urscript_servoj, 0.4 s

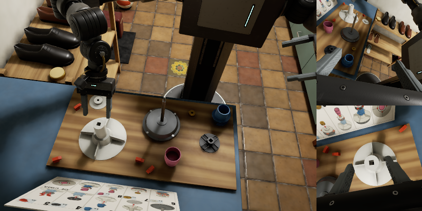R joints 93 56 -75 106 -83 -14 -47, 602 -373 1020, 51 6 -86, 9 -100 -2, 66. L joints 72 63 -27 134 -62 36 -65, 375 189 1182, 4 -87 -49, -96 -17 22, 110. Torso joints 697. Base. Camera 997 -116 1743, -54 -8 -84, -21 98 5
servoj([1.6232, 0.9776, -1.3143, 1.8474, -1.4496, -0.2515, -0.8247]) # right
rq_move(102) # right
servoj([1.2618, 1.0939, -0.4695, 2.3471, -1.0820, 0.6357, -1.1429]) # left
rq_move(0) # left
set_torso([0.697])
set_base([0.000, 0.000, 0.0000])

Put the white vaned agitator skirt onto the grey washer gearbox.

servoj([1.6759, 0.9497, -1.4847, 1.8163, -1.3588, -0.2754, -0.7962]) # right
servoj([1.2667, 1.0936, -0.4684, 2.3426, -1.0841, 0.6413, -1.1417]) # left
set_torso([0.695])
set_base([0.000, 0.000, -0.0002])
